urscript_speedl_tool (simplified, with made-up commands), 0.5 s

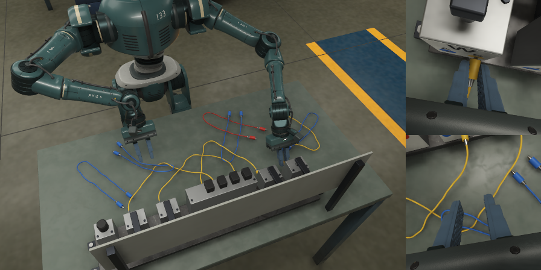R -204 910 631, 18 87 -47, -93 0 -36, 28. L 307 1001 668, 18 88 -44, -94 2 -35, 13. Base. Camera 1056, 0 78 62, 100 0 0

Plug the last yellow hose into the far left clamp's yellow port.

right: speedl(in_tool([0.000, 0.000, 0.000, 0.00, 0.00, 0.00]), a=5)
right: rq_move(189)
left: speedl(in_tool([-0.001, 0.001, 0.000, 0.00, 0.00, 0.00]), a=5)
left: rq_move(255)
set_base([0.000, 0.000, 0.000])
